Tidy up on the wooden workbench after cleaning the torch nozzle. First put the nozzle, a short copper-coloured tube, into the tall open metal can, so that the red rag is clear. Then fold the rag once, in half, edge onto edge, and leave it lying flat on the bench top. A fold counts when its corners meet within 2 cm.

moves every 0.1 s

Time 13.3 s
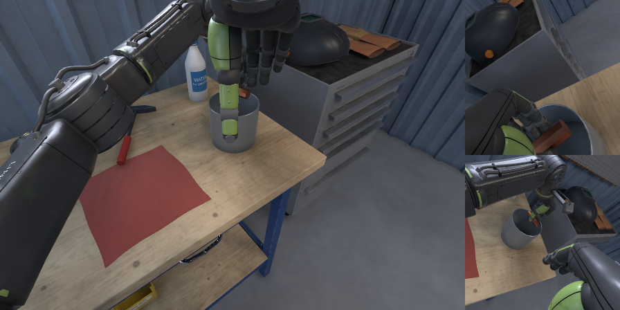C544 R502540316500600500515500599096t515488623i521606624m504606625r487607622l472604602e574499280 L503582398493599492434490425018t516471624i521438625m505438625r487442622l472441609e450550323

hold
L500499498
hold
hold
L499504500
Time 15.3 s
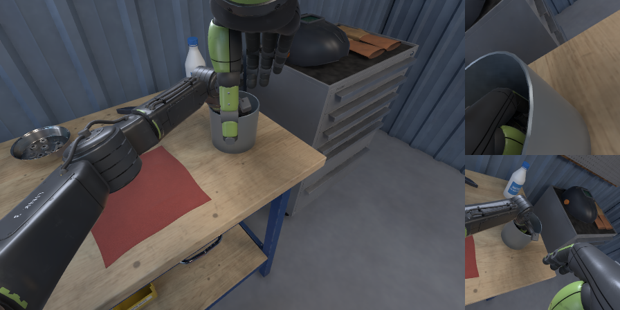C544 R502540316500600500515500599096t515488623i521606624m504606625r487607622l472604602e574499280 L502622399493599492434489426018t516471624i521438625m505438625r487442622l472441609e449571321

hold
Lt498488497i500507498m500503499r501503499
L500497498t499496499i500502499m500501499r500501500
L500496498t500501500i500499500m500499500r500499500l500499500
L500495498t500503500i500497500m500497500r500497500l500496500
L500490498t500505500i500495500m500495500r500495500l500494500
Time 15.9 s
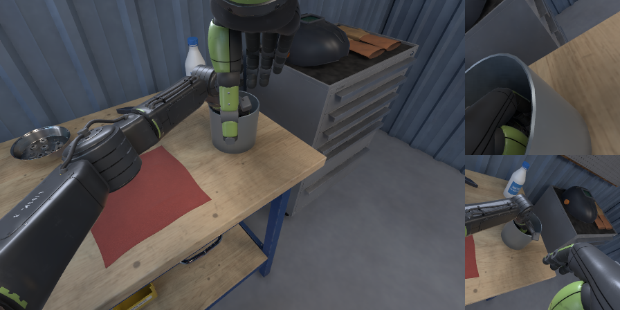C544 R502540316500600500515500599096t515488623i521606624m504606625r487607622l472604602e574499280 L502621399493599492434489425022t516474624i521436625m504437625r487440622l472440609e449571322

L500483498t500506500i500492500m500492500r500489499l500489500
L500469498t500503500i500494500r500490500l500490500
L500457498i500497500l500492500
L500451498r500497500
L501449498
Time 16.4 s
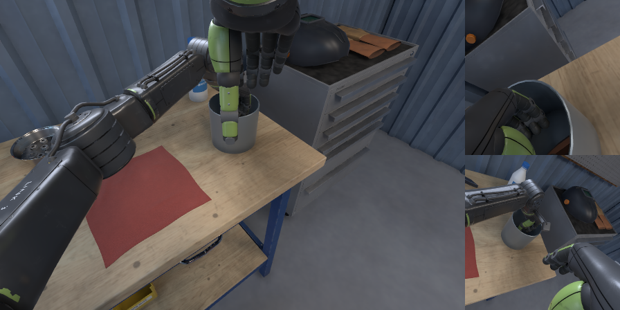C544 R502540316500600500515500599096t515488623i521606624m504606625r487607622l472604602e574499280 L502604399493599492434490425034t516478624i521429625m504429625r487429622l472428609e448563323

L501448498
L499450497
L491454495501498499500e495473500
L479460494501497499500e480480499
L464476491501495499500
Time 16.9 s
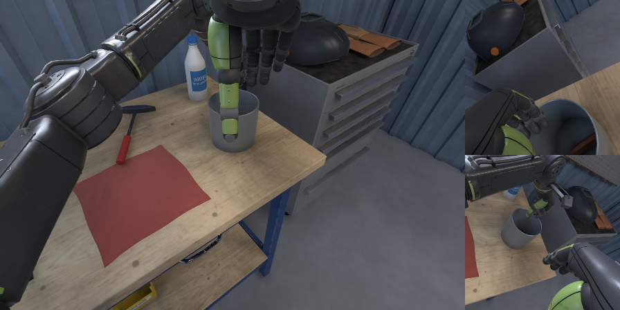C544 R502540316500600500515500599096t515488623i521606624m504606625r487607622l472604602e573499280 L498578398493600493436491424034t516478624i521429625m504429625r487429622l472427609e445548323

L454492489502494498500
L449506489502493498500
L450508489502493499500
L453512488502494499500
L456517489502494499500
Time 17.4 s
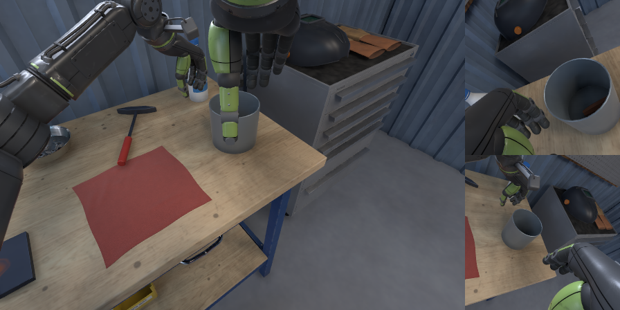C544 R502540316500600500515500599096t515488623i521606624m504606625r487607622l472604602e574500280 L472580393497600497446496416034t516478624i521429625m504429625r487429622l472427609e417557317

L458522490502494499500
L461527491502495499500e464515479
L464532491501496499500
L467535492501496499500
L471536493501496499500
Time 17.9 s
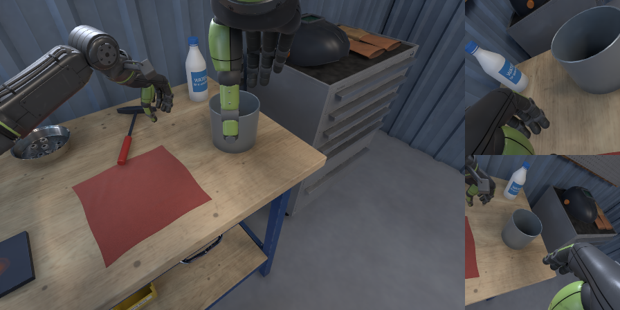C544 R502540316500600500515500599096t515488623i521606624m504606625r487607622l472604602e574500280 L451596388500600500454500411034t516478624i521429625m504429625r487429622l472427609e398566306

L475535493501497499500
L482526495501498500500
L489515497
L496506498500499500500
hold
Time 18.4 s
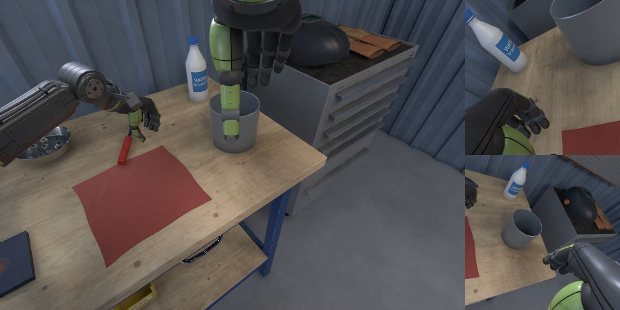C544 R502540316500600500515500599096t515488623i521606624m504606625r487607622l472604602e575500280 L442609387500600501457501410034t516478624i521429625m504429625r487429622l472427609e392571300

hold
hold
hold
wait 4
L501504499t499499500m500501500r500501500
L501511499
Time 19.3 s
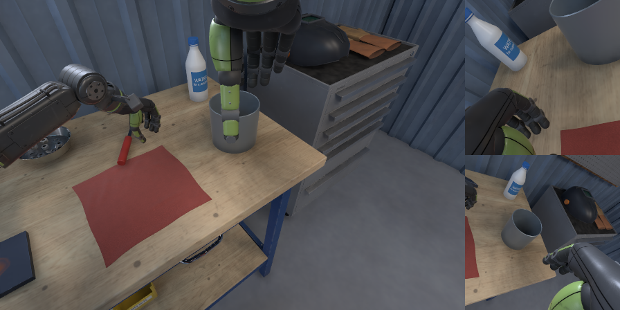C544 R502540316500600500515500599096t515488623i521606624m504606625r487607622l472604602e574500280 L442610387500600501457501410033t515478624i521429625m504429625r487429622l472427609e392571300

L502522500
L502529500
L501528499
L500520499
L500512499
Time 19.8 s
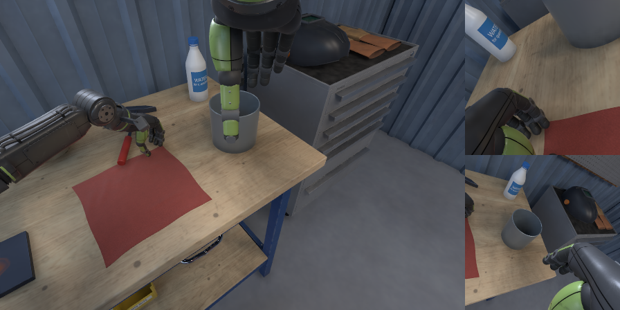C544 R502540316500600500515500599096t515488623i521606624m504606625r487607622l472604602e574500280 L442624387501600501457501410033t515477624i521429625m504430625r487429622l472427609e393576299

L501506499
hold
L501502498
Lt501499500
hold
Lt501495500i500504500m500505500r500505500l501505500
L500501497
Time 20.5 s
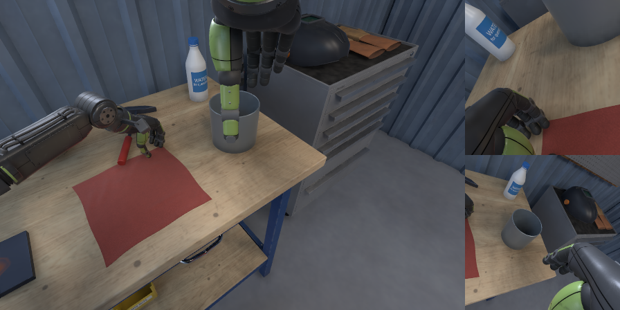C544 R502540317500600500515500599096t515488623i521606624m504606625r487607622l472604602e574500281 L442624387500600501457501410032t514477624i521430625m504431625r487430622l472428609e393577299

L499501496i500504500m500505500r500505500l500505500
L499502496t500495500i500505500m500505500r500505500l500505500
L499502495t500496500m499505500r500505500l500505500
L499502495t500496500i500505500m499505500r500505500l500505500
L499502495t500496500i500505500m500505500r500505500l500505500
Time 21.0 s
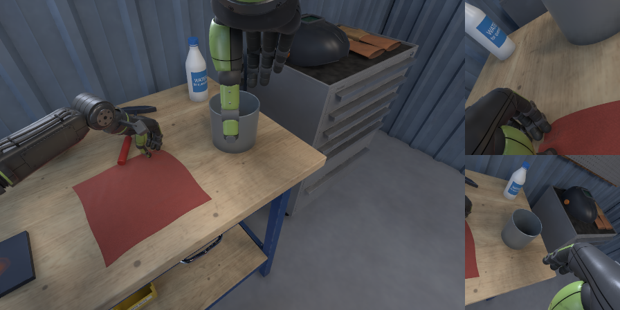C544 R502540317500600500515500599096t515488623i521606624m504606625r487607622l472604602e574500281 L441624386500600501457502410017t515470624i521437625m504439625r487439622l472436609e392577298

L499502495t500497500i500505500m500505500r500505500l500505500
L499501495t500497500i500505500m500505500r500505500l500505500
L499501494t500497500i500505500m500505500r500505500l500505500
L499501494t500497501i500505500m500506500r500505500l500505500
Lt500496501i500506500m500506500r500505500l500505500
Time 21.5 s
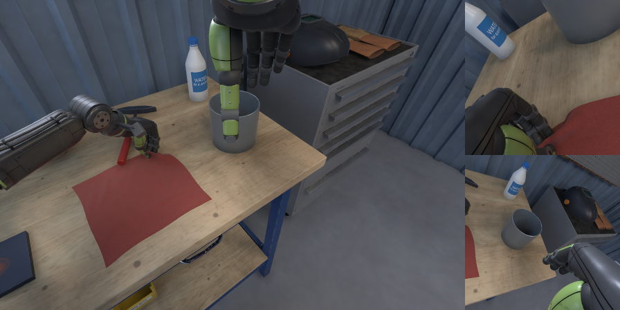C544 R502540317500600500515500599096t515488623i521606624m504606625r487607622l472604602e574500280 L441624384501600502457502410005t515465624i521443626m504446626r487446622l472444609e390577296

Lt500496500i500506500m500506500r500505500l500505500
L499497497499501500500t500494500i500506500m500505500r500505500l500506500
L497491496500502500500t500493499i500507498r500504500
L495482495502503499500t500492499e492490494
L494477493502503499500t501488497i499507498m501504498
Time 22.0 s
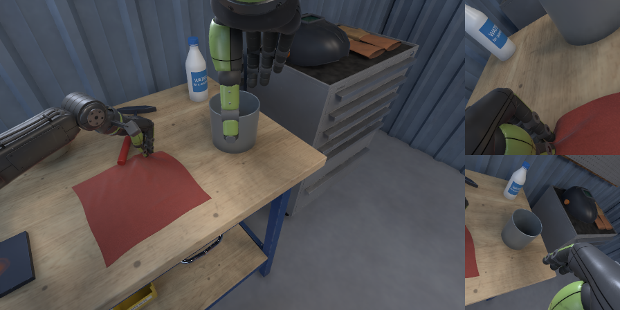C544 R502540316500600500515500599096t515488623i521606624m504606625r487607622l472604602e574500280 L439621382501600502455503411000t514463626i521451625m504451627r487453622l472451609e389575294

L495480493502503499500t504470488i498514494m501509495
L497486495501502499500t506456475i497523488m502513492
L499491498t508452470i496526486m502515491
L500496499500501500500
hold
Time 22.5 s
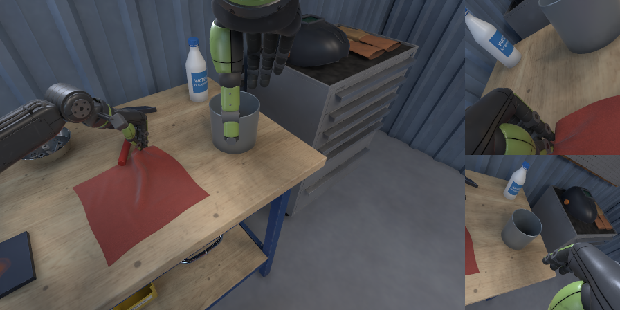C544 R502540316500600500515500599096t515488623i521606624m504606625r487607622l472604602e575500280 L438615381503600504452505412000t514460625i522450626m503451627r487453622l472451609e386573293

hold
hold
L498494496501500500500t508455472
L494489493502501499500
L487482488503503498500
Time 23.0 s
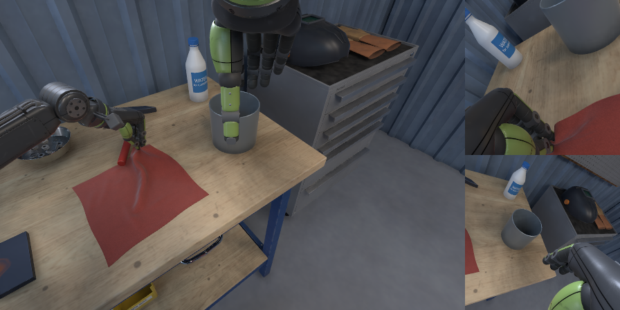C544 R502540316500600500515500599096t515488623i521606624m504606625r487607622l472604602e574500280 L436613380503600505451506413000t514459625i522450626m503451627r487453622l472451609e385572291

L480477483503505498500
L474477478504506497500
L470483474504507497500
L467493472504507497500
L467503473504507497500
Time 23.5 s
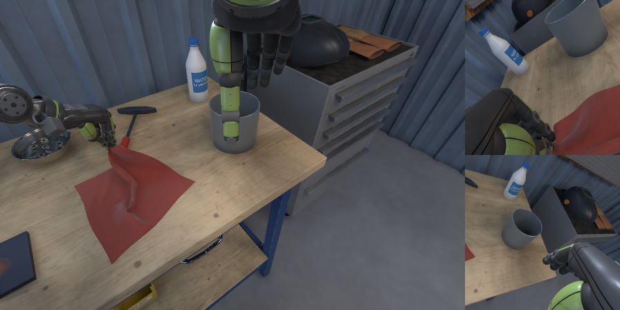C544 R502540316500600500515500599096t515488623i521606624m504606625r487607622l472604602e575500280 L421605368510599512442515420000t514459625i522450626m503451627r487453622l472451609e374565274

L469515475504508497500
L473524478505508497500
L478530482504507497500
L484530487504506498500
L490523492503504499500i495526486
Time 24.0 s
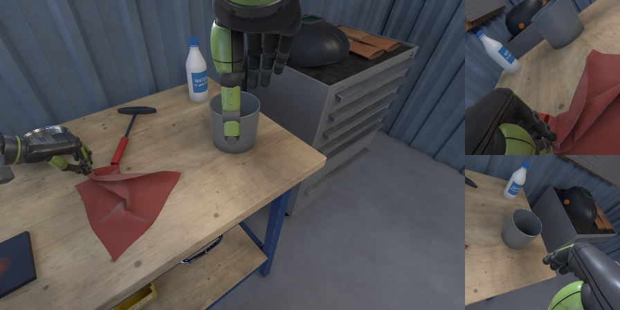C544 R502540317500600500515500599096t515488623i521606624m504606625r487607622l472604602e575500281 L408618358517597518433525430000t514459625i522450626m503451627r487453622l472451609e370560262

L495513495502503499500
L499505496
hold
L501499499
hold
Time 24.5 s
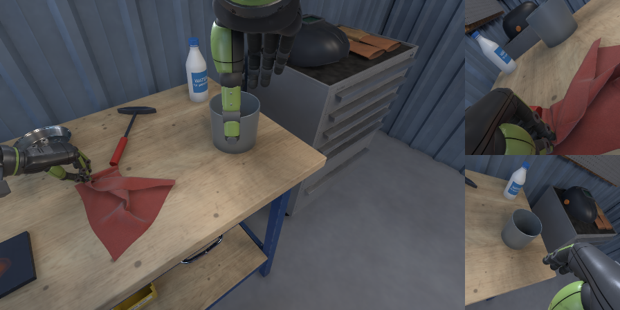C544 R502540317500600500515500599096t515488623i521606624m504606625r487607622l472604602e575500281 L406622357519596519432527432000t514459625i522450626m503451627r487453622l472451609e370560262

hold
hold
L501498499
L501497498t506466481i497517491m502508494r500495500l499495501
Lt503492495i499498499m501490500r500489500l499487501
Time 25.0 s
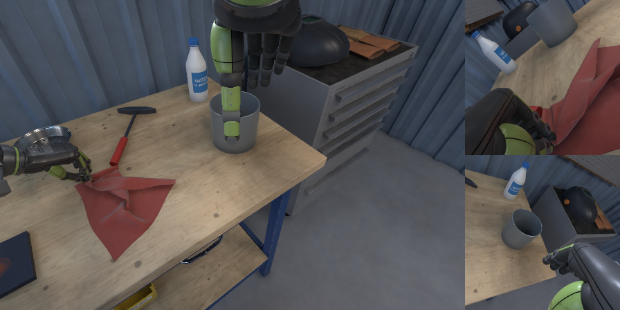C544 R502541317500600500515500599096t515488623i521606624m504606625r487607622l472604602e575500281 L406622357519596519432527432000t514459625i522450626m503451627r487452622l472451610e370560262

L502496499t501515500i500483500m501479501r499479501l499479501
L504491499t502520500i499481500m500484499r500484500l501480499
L507484499499501501500t502524501i499480499m500486498r501491499l502488499
L514473499498502502500t500511500i499491499m500495498r501494499l502494499
L522465499498502503500t500502500i500498499
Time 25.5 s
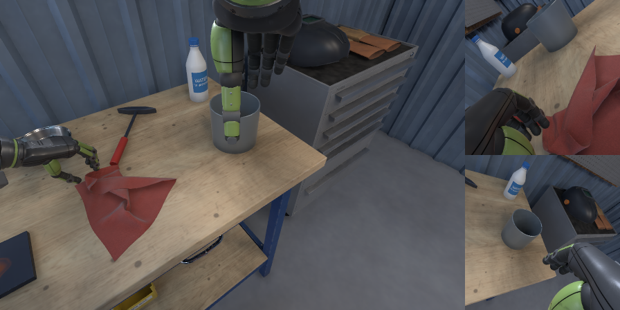C544 R502540317500600500515500599096t515488623i521606624m504606625r487607622l472604602e575500281 L409615357517597517431525432035t515479624i521428625m504430625r488433621l473428610e370559262

L531466499497503504500i500502500l500499500
L539472499496504504500
L545483499495505505500
L549493499495505505500e511513530
L550500499495505505500
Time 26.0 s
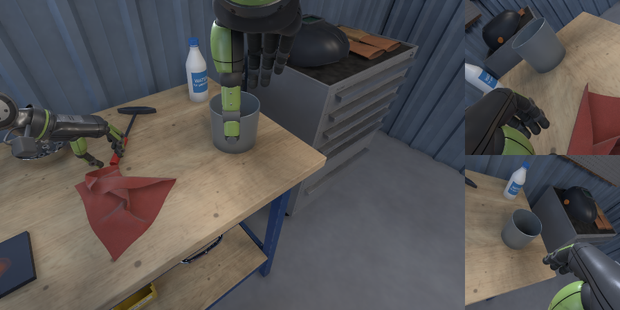C544 R502540317500600500515500599096t515488623i521606624m504606625r487607622l472604602e575500281 L430604356510599508424513437032t515477624i521430625m504429625r488430621l473427609e373564272

L549504498496505505500
L547509497496504505500
L543511498496504504500
L532509498498503503500
L519506499499502502500
